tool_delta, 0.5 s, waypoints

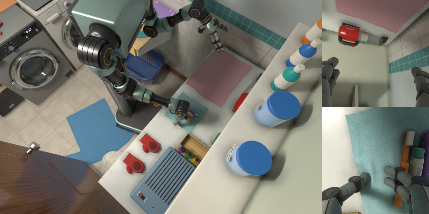R 124 1154 368, 4 100 4, 64 -6 77, 26, tips 0 -21 144, 12 23 147, -12 23 147. L 346 814 727, 72 64 -25, 33 0 95, 126, tips 0 75 145, 12 -74 147, -12 -74 147. Base. Camera 2033, 0 93 37, 100 0 0

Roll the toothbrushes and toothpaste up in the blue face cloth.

R501499504500500500474t500520494i500481495m500481495 L500499500500500500500 B500500500
